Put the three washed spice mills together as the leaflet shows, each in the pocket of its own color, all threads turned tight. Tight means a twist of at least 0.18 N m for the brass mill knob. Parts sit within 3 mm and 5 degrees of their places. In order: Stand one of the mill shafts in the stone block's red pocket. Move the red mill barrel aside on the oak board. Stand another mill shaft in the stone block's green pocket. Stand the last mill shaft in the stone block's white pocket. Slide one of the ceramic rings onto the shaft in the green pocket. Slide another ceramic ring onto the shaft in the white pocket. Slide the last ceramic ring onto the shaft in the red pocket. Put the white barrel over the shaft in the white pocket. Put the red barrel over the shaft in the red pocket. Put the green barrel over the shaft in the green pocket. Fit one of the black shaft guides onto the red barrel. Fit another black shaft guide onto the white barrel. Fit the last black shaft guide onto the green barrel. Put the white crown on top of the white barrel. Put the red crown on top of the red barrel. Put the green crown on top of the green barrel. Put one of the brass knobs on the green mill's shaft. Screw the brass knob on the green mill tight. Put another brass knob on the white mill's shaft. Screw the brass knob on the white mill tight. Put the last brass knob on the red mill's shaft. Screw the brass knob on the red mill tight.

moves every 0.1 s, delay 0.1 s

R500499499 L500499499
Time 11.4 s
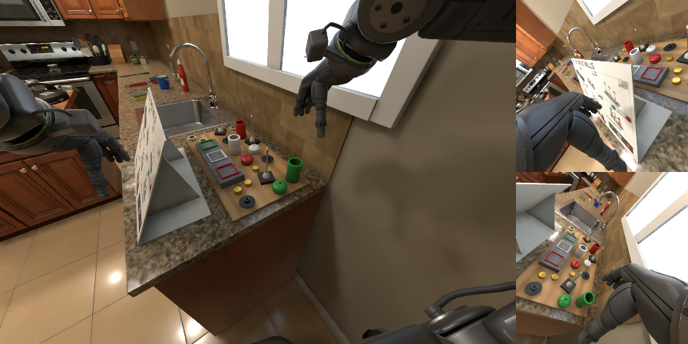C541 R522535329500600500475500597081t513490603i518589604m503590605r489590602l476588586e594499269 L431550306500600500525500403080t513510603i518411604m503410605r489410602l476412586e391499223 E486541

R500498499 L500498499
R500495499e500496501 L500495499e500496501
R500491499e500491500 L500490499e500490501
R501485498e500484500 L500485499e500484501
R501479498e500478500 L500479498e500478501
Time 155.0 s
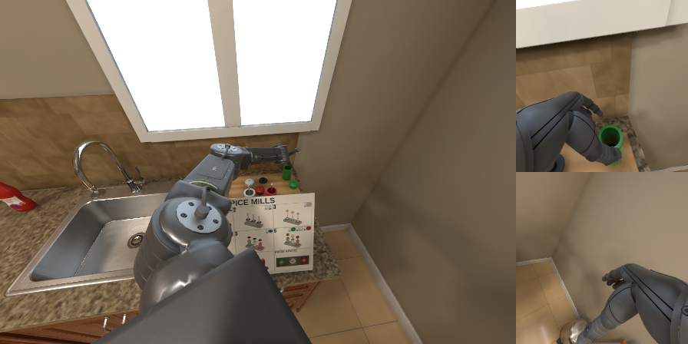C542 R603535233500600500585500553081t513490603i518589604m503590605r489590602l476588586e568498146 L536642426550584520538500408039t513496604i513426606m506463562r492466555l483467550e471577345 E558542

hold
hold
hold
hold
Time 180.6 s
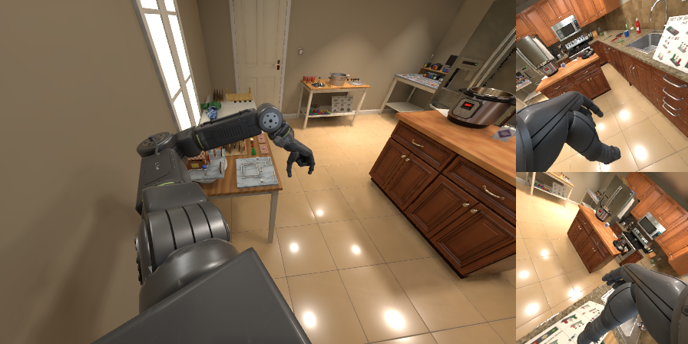C542 R603535233500600500585500553081t513490603i518589604m503590605r489590602l476588586e568498146 L530590349505597475402500479037t512495604i513427606m505463562r491466555l482467550e434565338 E558542

B499488529
B499490522
B499494516
B499496510
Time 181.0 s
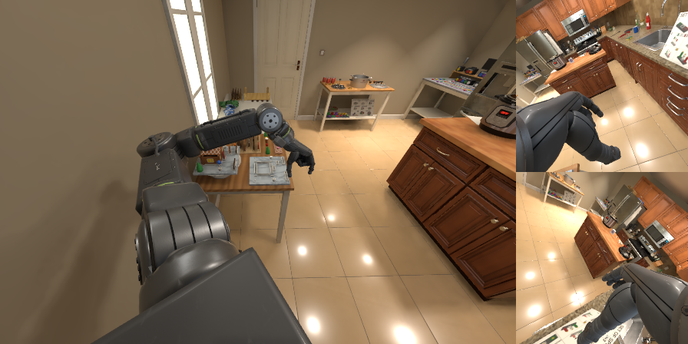C542 R603535233500600500585500553081t513490603i518589604m503590605r489590602l476588586e568498147 L530590349505597475402500479037t512495604i513427606m505463562r491466555l482467550e434565339 E558542

hold
hold
hold
hold
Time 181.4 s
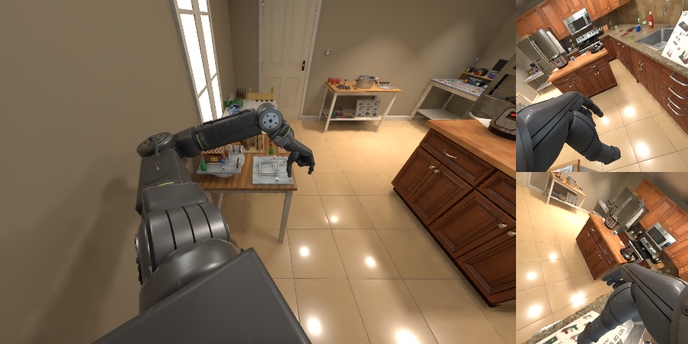C542 R603535233500600500585500553081t513490603i518589604m503590605r489590602l476588586e568498146 L530590349505597475402500479037t512495604i513427606m505463562r491466555l482467550e434565338 E558542

hold
hold
E497500
E484500
E462500
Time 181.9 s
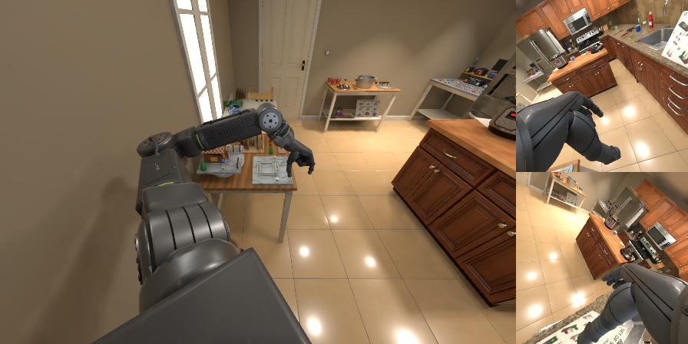C542 R603535233500600500585500553081t513490603i518589604m503590605r489590602l476588586e568498146 L530590349505597475402500479037t512495604i513427606m505463562r491466555l482467550e434565338 E558542

E434500
E405500
E379500
E357500
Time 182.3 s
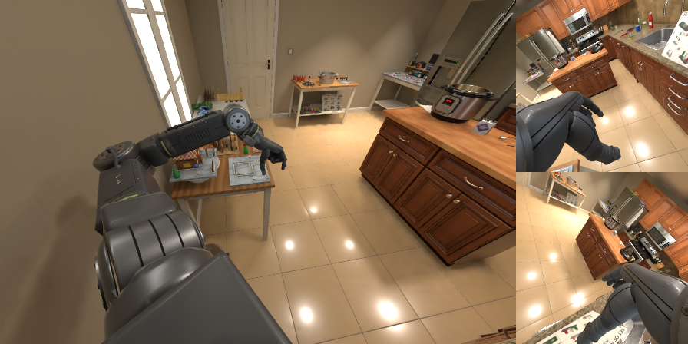C542 R599535256500600500571500570081t513490603i518589604m503590605r489590602l476588586e584498164 L502590353511597477409500458037t512495604i513427606m505463562r491466555l482467550e411565322 E546542

E339500
E326500
E319500
E319500
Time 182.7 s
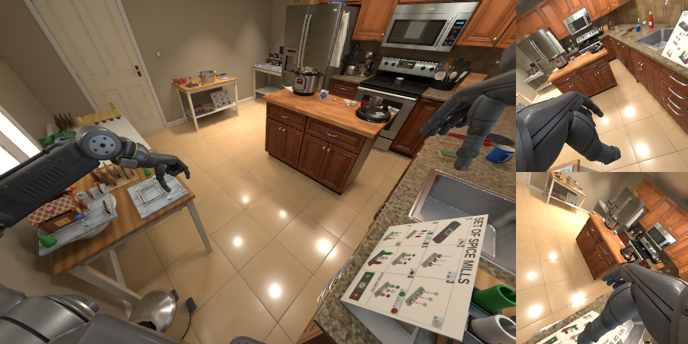C542 R562535311500600500516500599081t513490603i518589604m503590605r489590602l476588586e604498227 L426590332522597487451500413037t512495604i513427606m505463562r491466555l482467550e371565253 E509542

E324500
E335500
E351500
E372500
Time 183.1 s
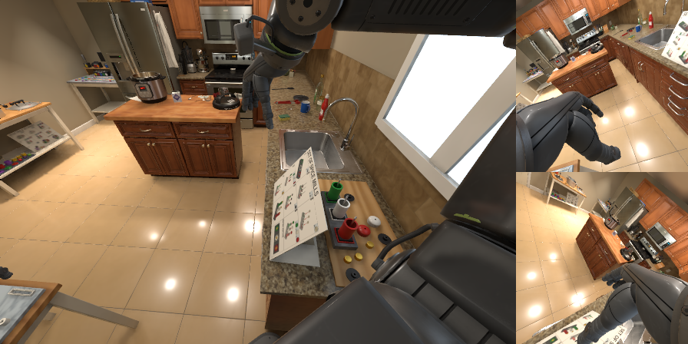C542 R487535332500600500445500584081t513490603i518589604m503590605r489590602l476588586e575498299 L373590257525597506523500403037t512495604i513427606m505463562r491466555l482467550e386565161 E467542

E397500
E426500
E456500
hold
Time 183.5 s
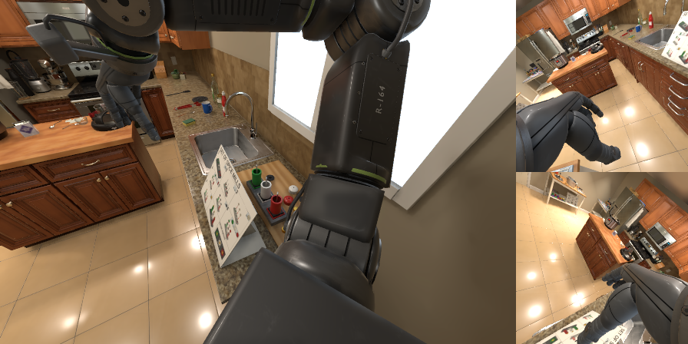C542 R439535316500600500413500549081t513490603i518589604m503590605r489590602l476588586e532498327 L373590196519597517566500424037t512495604i513427606m505463562r491466555l482467550e428565117 E439542

hold
hold
hold
hold
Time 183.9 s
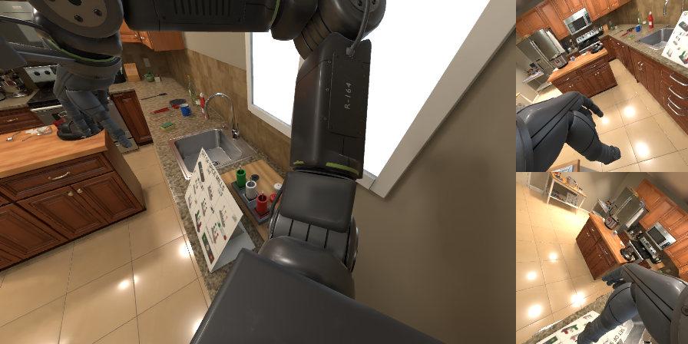C542 R432535311500600500409500542081t513490603i518589604m503590605r489590602l476588586e524498329 L375590187518597518571500430037t512495604i513427606m505463562r491466555l482467550e436565112 E435542

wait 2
Ri499500500m500494500r500499500
Ri497500500m500472495r500483501l501493503
Ri496500500m501453477r501456489l503469505
Ri496500500m502457464r502447464l506449488
Rm502476467r502464455l505454464
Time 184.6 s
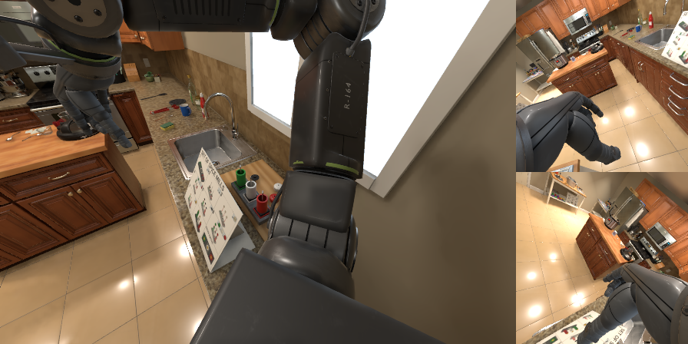C542 R432535311500600500409500542068t513490603i514589604m503551592r490557598l478567591e524498329 L375590187518597518571500430037t512495604i513427606m505463562r491466555l482467550e436565112 E435542

Rr501487469l505478461
Rm500498493l501497476
Rm500499495r500500498l500500494
Rm500500496r500500498l500500498
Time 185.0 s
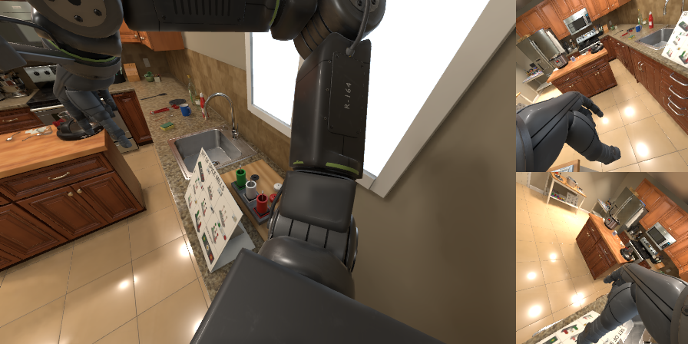C542 R432535311500600500409500542060t513489603i513588604m505536566r491533560l482533552e524498329 L375590187518597518571500430037t512495604i513427606m505463562r491466555l482467550e436565112 E435542

R501499503499500501500
R498498512498501504500r500500498
R494496525496502507500r500500498l500500499e503518516
R491496543494505512500e505531526
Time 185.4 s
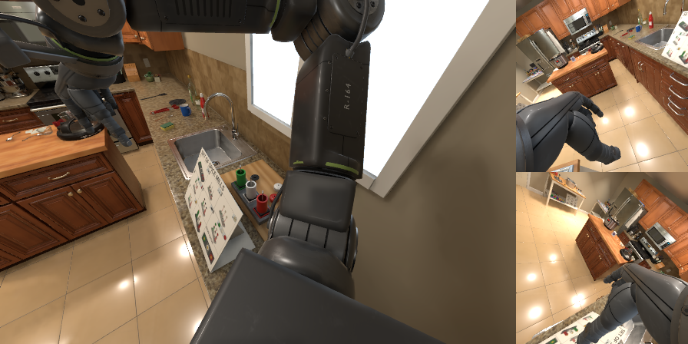C542 R432535313498600499410499543060t513489603i513588604m505537562r491533557l482533551e525499330 L375590187518597518571500430037t512495604i513427606m505463562r491466555l482467550e436565112 E435542

R490498563491508516500e509545534
R492504585490512519500r500501499e514557537
R499516606489517520500e519570537
R511533624489522520500e524582533
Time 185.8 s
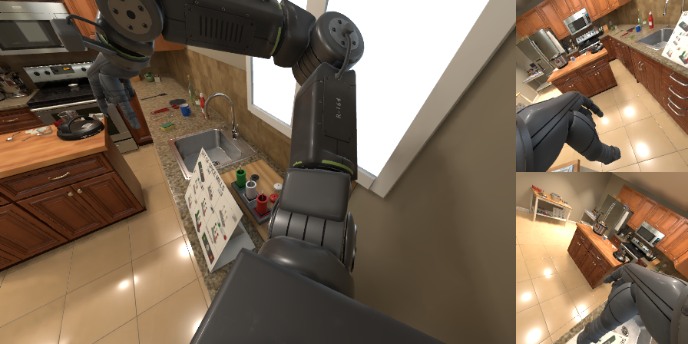C542 R427534332481598490415489551060t513489603i513588604m505537562r491533556l482533550e527511339 L375590187518597518571500430037t512495604i513427606m505463562r491466555l482467550e437565112 E435542

R528554637490528518500e530591525
R549578643491533514500e536596514
R571603640492536509500e541599502
R593623628493538503500e543596488
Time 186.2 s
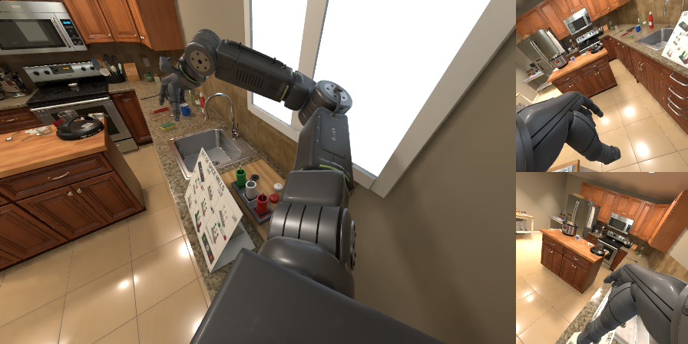C542 R435551375460591487436482575060t513489603i513588604m505537562r492534556l482533550e536538348 L376590187518597518571500430037t512495604i513427606m505463562r491466555l482467550e437565112 E435542

R612638607493538497500e543591476
R626643582494537492500e544581465
R631639555494534488500e541569459
R627627530494530486500e536556457
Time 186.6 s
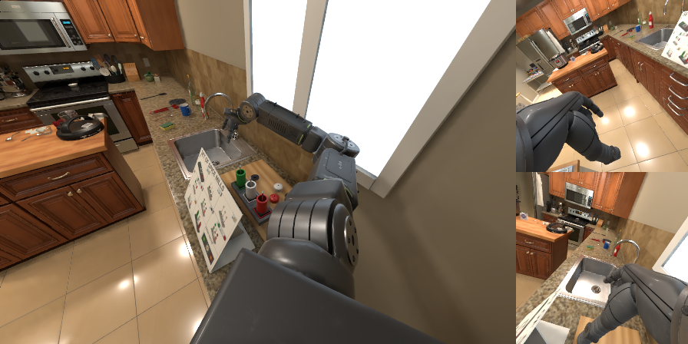C542 R468594409458591496470490595060t513489603i513588604m505537562r492534556l482533550e549568342 L375590187518597518571500430037t512495604i513427606m505463562r491466555l482467550e436565112 E435542

R614608511495525486500e530543460
R594585499496519487500
R567559494497513490500
R540534494
